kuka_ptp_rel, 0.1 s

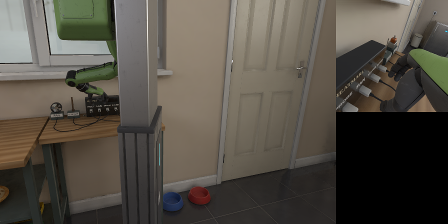R joints -12 37 91 -111 154, 243 -522 865, 4 -36 -93, -87 -47 14, 52, tips 15 14 125, 24 80 125, 7 80 125, -10 40 65. Torso joints 832. Base. Camera -244 736 1195, 6 -96 -28, -100 -6 1

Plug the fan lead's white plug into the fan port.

PTP_REL {A1 -3.88, A2 0.42, A3 5.27, A4 1.07, A5 2.43}
GRIP(51.6)
